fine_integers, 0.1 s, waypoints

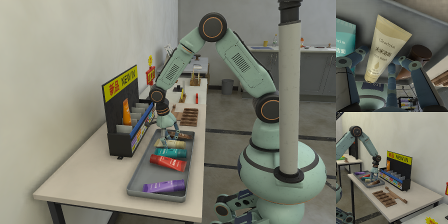R 369 36 28, -20 -14 -97, -3 -99 15, 42, tips 0 -65 147, 10 5 148, -9 5 147. Base. Camera 29 900 567, 35 -85 -39, -93 -38 -1
36948,3625,2755,29835,-670,-2961,4181,0,-6543,14675,989,529,14763,-888,475,14662,0,0,0

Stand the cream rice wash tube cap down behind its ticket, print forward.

36944,3622,2745,29899,-650,-2966,4285,0,-6745,14675,976,515,14753,-896,470,14659,-16,-7,0
